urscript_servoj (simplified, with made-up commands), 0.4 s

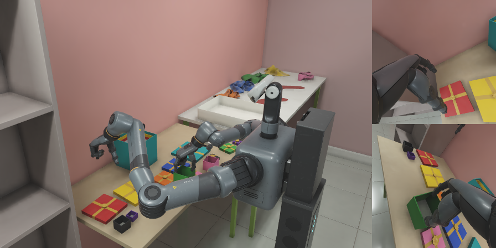R joints 43 53 -53 140 42 -76 47, 438 -9 847, 1 2 -100, 76 65 1, 39, tips 16 10 123, 27 87 125, 6 44 75, -13 40 67. L joints 53 68 -31 106 57 -89 53, 640 301 993, 0 0 -100, -97 -23 0, 62, tips 14 14 121, 27 -85 126, 6 -44 75, -13 -40 67. Torso joints 518. Base. Camera -288 1114 1698, 49 -77 -42, -84 -54 1
right: servoj([0.7475, 0.9314, -0.9307, 2.4521, 0.7311, -1.3200, 0.8178])
right: rq_move(151)
right: set_thumb([0.016, 0.010, 0.123])
right: set_index([0.027, 0.087, 0.125])
right: set_middle([0.006, 0.044, 0.075])
right: set_ring([-0.013, 0.040, 0.067])
left: servoj([0.9262, 1.1828, -0.5441, 1.8501, 0.9899, -1.5544, 0.9193])
left: rq_move(89)
left: set_thumb([0.014, 0.014, 0.121])
left: set_index([0.027, -0.085, 0.126])
left: set_middle([0.006, -0.044, 0.075])
left: set_ring([-0.013, -0.040, 0.067])
set_torso([0.518])
set_base([0.000, 0.000, 0.0000])

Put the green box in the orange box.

right: servoj([0.7703, 0.9299, -0.9078, 2.4545, 0.7678, -1.3390, 0.8181])
right: rq_move(129)
right: set_thumb([0.015, 0.003, 0.123])
right: set_index([0.027, 0.092, 0.125])
right: set_middle([0.006, 0.044, 0.076])
left: servoj([0.9254, 1.1832, -0.5437, 1.8504, 0.9901, -1.5539, 0.9192])
left: rq_move(88)
left: set_thumb([0.014, 0.014, 0.122])
left: set_index([0.027, -0.086, 0.126])
set_base([0.000, 0.000, -0.0001])
